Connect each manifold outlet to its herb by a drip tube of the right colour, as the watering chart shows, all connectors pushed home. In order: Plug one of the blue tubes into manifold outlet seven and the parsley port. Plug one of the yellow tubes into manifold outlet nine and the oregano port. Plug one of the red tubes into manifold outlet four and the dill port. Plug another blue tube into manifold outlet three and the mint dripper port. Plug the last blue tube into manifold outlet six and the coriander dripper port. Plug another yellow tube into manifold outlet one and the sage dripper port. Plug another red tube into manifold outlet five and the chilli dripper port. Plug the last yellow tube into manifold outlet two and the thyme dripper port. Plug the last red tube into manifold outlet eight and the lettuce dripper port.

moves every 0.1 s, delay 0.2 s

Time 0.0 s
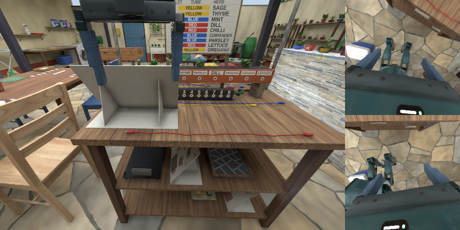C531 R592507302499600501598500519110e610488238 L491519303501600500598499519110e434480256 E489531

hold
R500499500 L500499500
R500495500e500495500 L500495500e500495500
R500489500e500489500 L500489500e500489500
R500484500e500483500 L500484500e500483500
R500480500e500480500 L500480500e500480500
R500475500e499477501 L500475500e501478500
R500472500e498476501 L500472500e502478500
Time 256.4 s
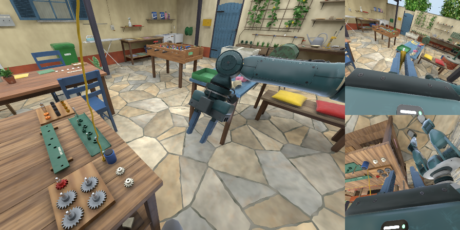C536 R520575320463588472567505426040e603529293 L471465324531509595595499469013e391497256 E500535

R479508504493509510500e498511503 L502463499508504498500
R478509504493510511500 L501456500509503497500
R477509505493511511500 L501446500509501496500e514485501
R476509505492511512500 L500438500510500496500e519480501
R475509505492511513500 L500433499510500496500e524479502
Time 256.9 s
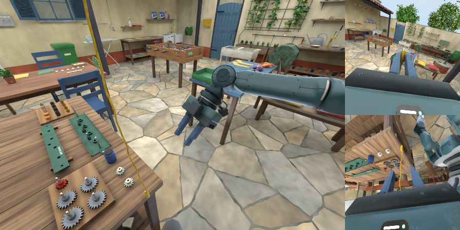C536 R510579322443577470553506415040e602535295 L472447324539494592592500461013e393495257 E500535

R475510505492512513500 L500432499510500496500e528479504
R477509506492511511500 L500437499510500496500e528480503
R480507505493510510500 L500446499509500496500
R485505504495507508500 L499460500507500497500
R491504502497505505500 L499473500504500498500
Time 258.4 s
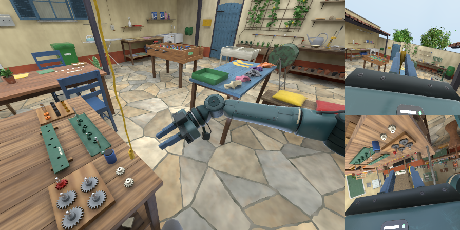C536 R493586326416550477526500404040e600551296 L472402324537469588592500461013e413481259 E500535

hold
hold
hold
hold
hold
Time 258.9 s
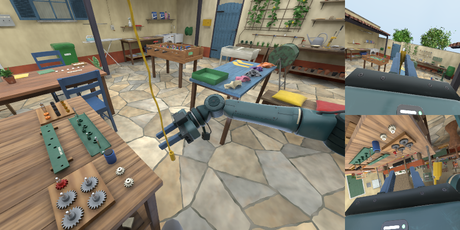C536 R493586326416550477526500404040e600551296 L472402324537469588592500461013e413481259 E500535

hold
hold
hold
hold
hold
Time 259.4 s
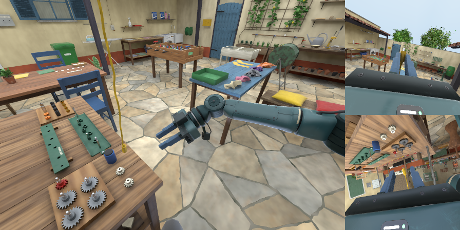C536 R493586326416550477526500404040e600551296 L471402324537469588592500461013e413481259 E500535

hold
hold
hold
hold
hold
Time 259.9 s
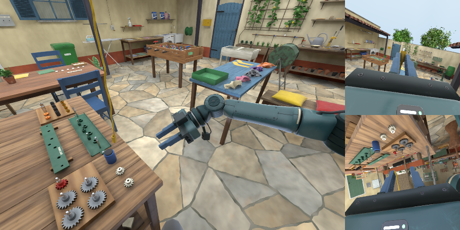C536 R493586326416550477526500404040e600551296 L471402324537469588592500461013e413481259 E500535

hold
hold
hold
hold
hold
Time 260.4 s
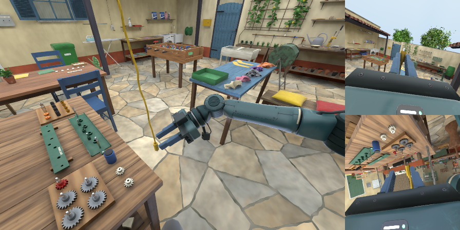C536 R493586326416550477526500404040e600551296 L472402324537469588592500461013e413481259 E500535

hold
hold
hold
hold
hold
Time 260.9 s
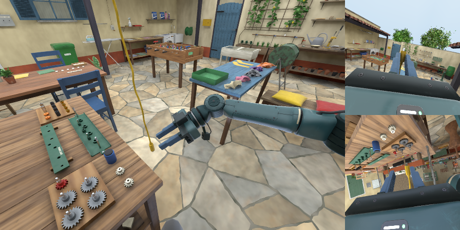C536 R493586326416550477526500404040e600551296 L472402324537469588592500461013e413481259 E500535

hold
hold
hold
hold
hold
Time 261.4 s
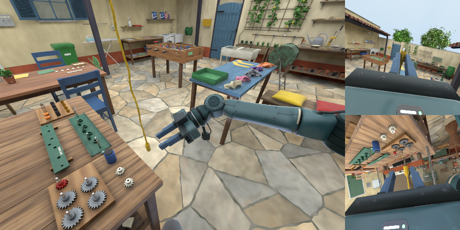C536 R493586326416550477526500404040e600551296 L472402324537469588592500461013e413481259 E500535

hold
hold
hold
hold
hold
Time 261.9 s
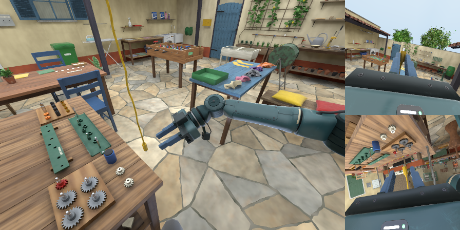C536 R493586326416550477526500404040e600551296 L472402324537469588592500461013e413481259 E500535

hold
hold
hold
hold
hold
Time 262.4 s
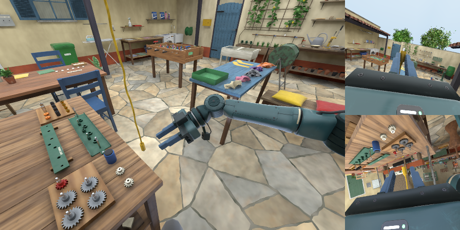C536 R493586326416550477526500404040e600551296 L472402324537469588592500461013e413481259 E500535

hold
hold
hold
hold
hold
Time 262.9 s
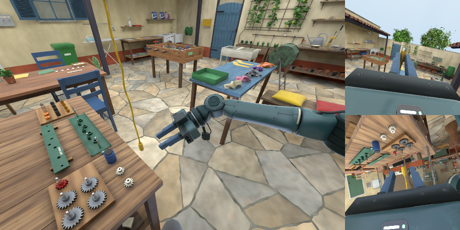C536 R493586326416550477526500404040e600551296 L472402324537469588592500461013e413481259 E500535

hold
hold
hold
hold
hold
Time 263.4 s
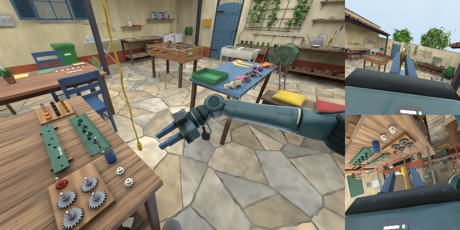C536 R493586326416550477526500404040e600551296 L472402324537469588592500461013e413481259 E500535

hold
hold
hold
hold
hold
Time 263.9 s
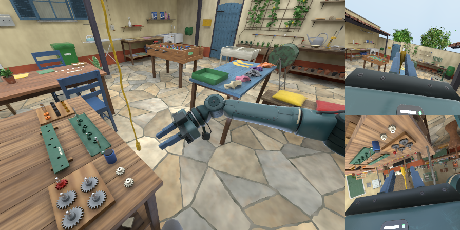C536 R493586326416550477526500404040e600551296 L472402324537469588592500461013e413481259 E500535

hold
hold
hold
hold
hold
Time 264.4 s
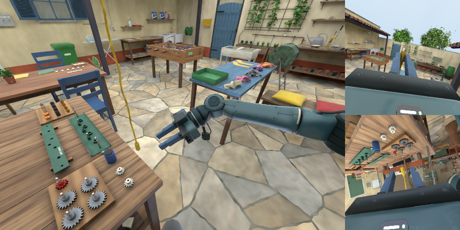C536 R493586326416550477526500404040e600551296 L472402324537469588592500461013e413481259 E500535

hold
hold
hold
hold
hold
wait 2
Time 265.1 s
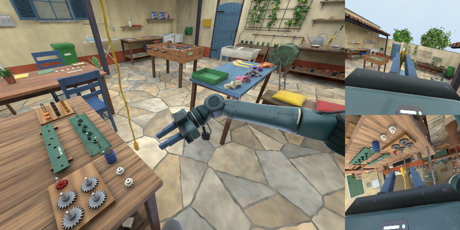C536 R493586326416550477526500404040e600551296 L472402324537469588592500461013e413481259 E500535

hold
R499500500
R495500499
R490500498
R483501497 L500500500
R479501496
R476501495501500499500
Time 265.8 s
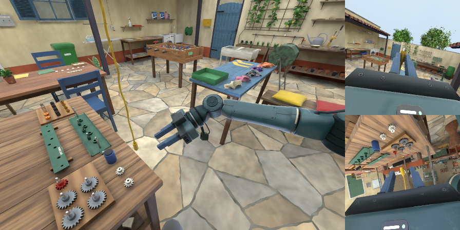C536 R491586326416550477526500404040e599551297 L472402324537469588592500461013e413481259 E500535

R476500496
R476500496
R477500496501500500500
R481500496
R486500498
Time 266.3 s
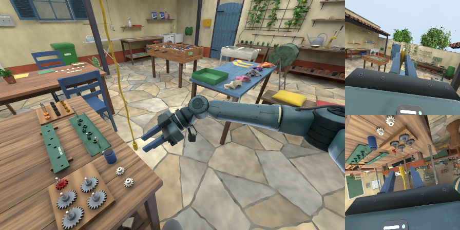C536 R479586324417551478527501404040e590550301 L472402324537469588592500461013e413481259 E500535

R493500499e495495502
Re498496501
hold
hold
hold
